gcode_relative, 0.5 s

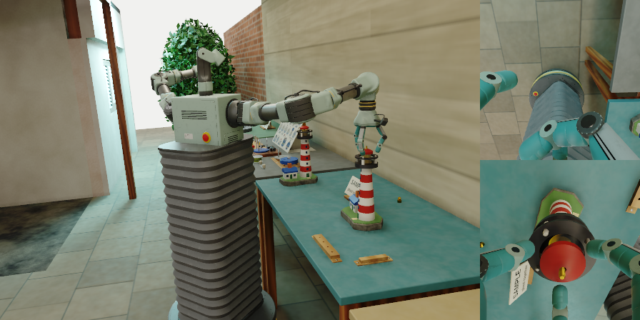R 111 -694 304, 1 1 -100, -47 88 0, 59, tips 0 -38 147, 33 19 146, -32 19 147. L 474 400 387, -1 0 -100, 96 -28 -1, 77, tips 0 -27 104, 49 -28 147, -49 -28 146. Base. Camera -1324 -1180 643, 78 59 -23, 59 -81 -7

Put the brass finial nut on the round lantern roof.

T1 G91 G1 X-0.3 Y-0.5 Z74.6 A0.0 B0.0 C0.0 S59.3
T2 G91 G1 X0.2 Y-0.4 Z0.1 A0.0 B0.0 C0.0 S76.2
